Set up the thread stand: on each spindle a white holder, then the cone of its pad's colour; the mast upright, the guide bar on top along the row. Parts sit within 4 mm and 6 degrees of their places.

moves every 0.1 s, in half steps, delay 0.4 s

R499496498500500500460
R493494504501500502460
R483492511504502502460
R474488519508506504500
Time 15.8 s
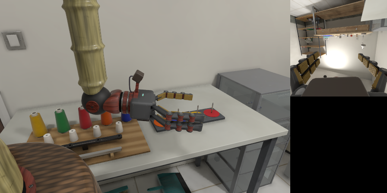C526 R534563355600508494506502600132e461454346

R468486524513510510500
R463486525521514516460
R465486523525516518460
R469486522526518520460
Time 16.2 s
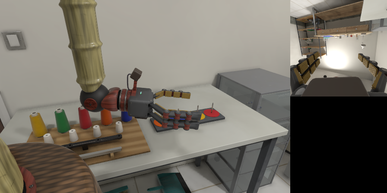C526 R532562357599509493507500600131e460453346

R471488521526518520460
R471488521526518520460
R469488522526518520467
R469488522525518521500
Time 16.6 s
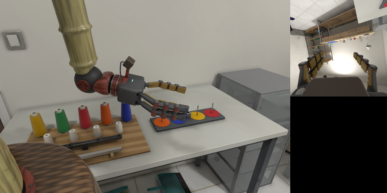C526 R524560363596522486518486597102e453445344

R468488521525518521500
R469488522526518520500
R469488522526518520500
R468488524526518520500
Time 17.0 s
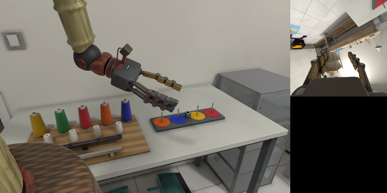C526 R518558368589540479534471590065e450437339

R468488524526518520500
R469488522526518520500
R468486521526518520500
R468486521526518520500
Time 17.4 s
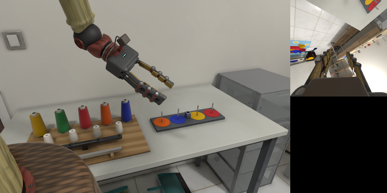C526 R511556374579556477550461577055e448430333

R469488522526518520500
R468488524526518520500
R468486524526518520500
R469486522525518521500
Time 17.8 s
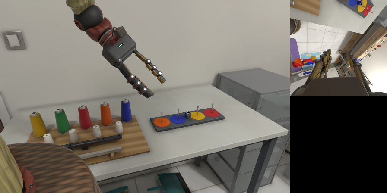C526 R505554379567572480566456561055e448424327

R469486522525518521500
R468486524526518520500
R466488522526518520500
R468488521526518520500
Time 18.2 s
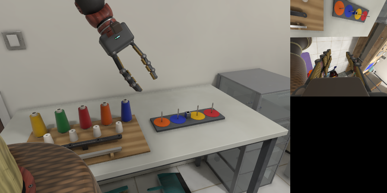C526 R498551385553584487579456542055e448420321

R468486524526518520500
R468486524526518520500
R468486524526516520500
R469486522526516520500
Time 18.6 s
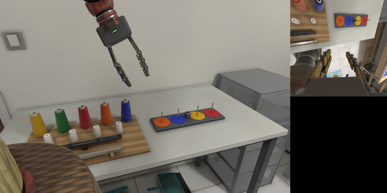C526 R491549390539592498590463523055e448417315

R469484522526518520500
R468484524526518520500
R468486524526518520500
R468486524525516518500
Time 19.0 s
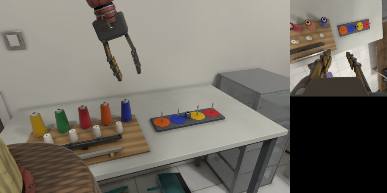C526 R484547396526596512596473504055e447414309

R468486524522514518500
R469486522517512515500
R471486521513508510500
R476488515
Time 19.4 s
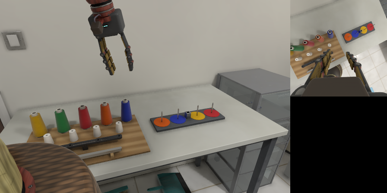C526 R477544402515595528598488487055e446413304

R484492508503500503500
R493494504501500502500
R497496500
R499496498
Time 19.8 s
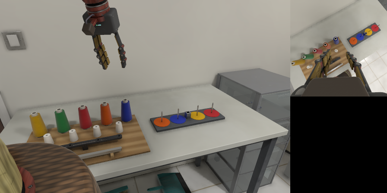C526 R471542407509592538598499478055e445412301

hold
hold
hold
hold
R500496497
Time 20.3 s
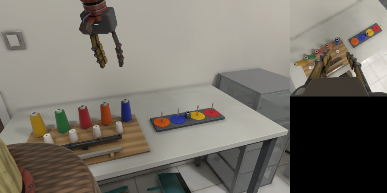C526 R469541408509592539598500478055e445412301

R501494494
hold
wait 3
R499500498
R500506497e500512503
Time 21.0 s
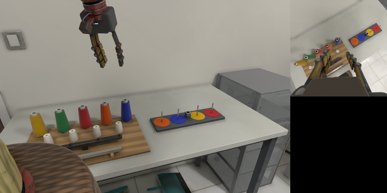C526 R469541408509592539598500478055e445412301

R500516497e500524503
R500526497e500532503
R500532497e500538503
R500542497e501544504
R500550497e502548509
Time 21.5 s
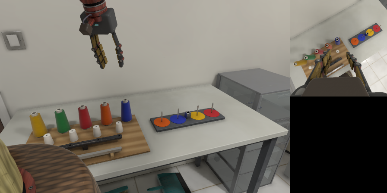C526 R469543408509592539598500478055e445413301

R500552497e502548509
R500548497e501548507
R500542497e500546503
R500542497e501546504
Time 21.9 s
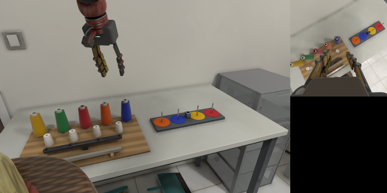C526 R469552408509592539598500478055e445421301

R500538497e500544503
R499538498e500544503
R499538498e500544503
R500542497e501544504
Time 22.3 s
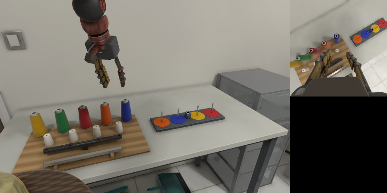C526 R469562408509592539598500478055e445431302

R500538497e500544503
R500538497e500544503
R500538497e500544503
R500540497e501544504
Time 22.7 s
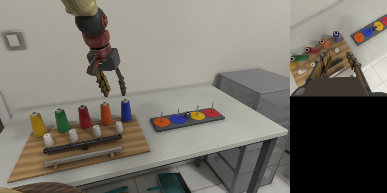C526 R469572408509592539598500478055e445441302

R499542498e501544504
R499540498e501544504
R500538497e500542503
R500536497e500542503
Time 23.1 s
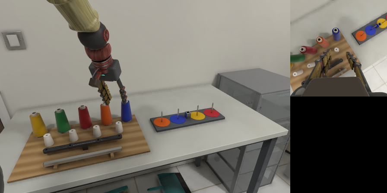C526 R469581408509592539598500478055e445450301

R500536497e500542503
R499538498e501542504
R500536500e501540504
R502530499e500538500
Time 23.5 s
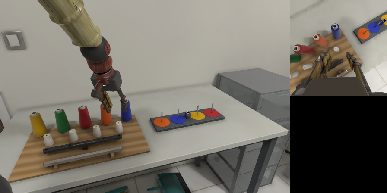C526 R469590408509592539598500478055e445459301

R500520497e499532496
R500508497e499520498
hold
hold
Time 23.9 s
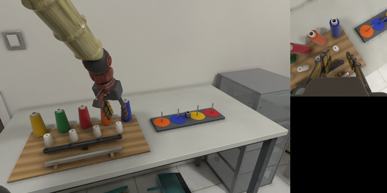C526 R469599408509592539598500478055e445468302

hold
hold
hold
R491500505
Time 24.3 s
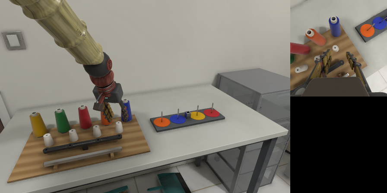C526 R469601408509592539598500478055e445473300

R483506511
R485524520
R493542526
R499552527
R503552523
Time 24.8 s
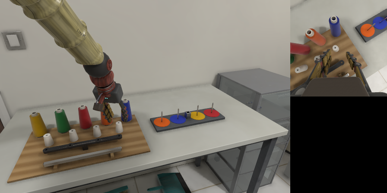C526 R468601408509592539598500478055e445473301

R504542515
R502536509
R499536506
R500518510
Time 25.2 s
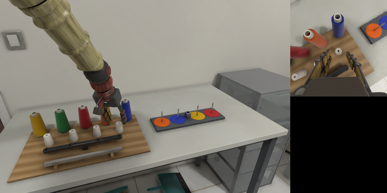C526 R466610414509592538598500478055e446476310

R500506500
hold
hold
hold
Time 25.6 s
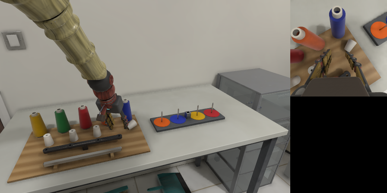C526 R467618417509592539598500478055e447480317

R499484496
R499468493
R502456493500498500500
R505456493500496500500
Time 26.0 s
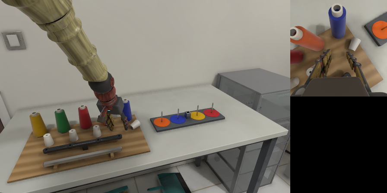C526 R467619417508592539598500478055e448480318

R507464499500486500500
R510476502500476500500
R509484505500468500500
R509486505503464500500
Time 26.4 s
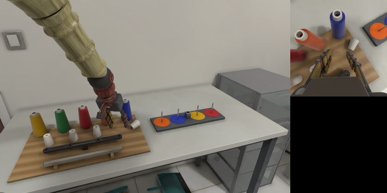C526 R467614416508592539598500479055e447478315

R508488504503462500500
R511486504502462499500
R511488504500462500500
R511490507500462500500
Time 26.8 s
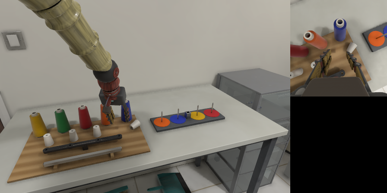C526 R469608417502592540600500495055e448477312

R512492506502462499500
R511490504503462500500
R511490504501462502500
R509490505500462500500
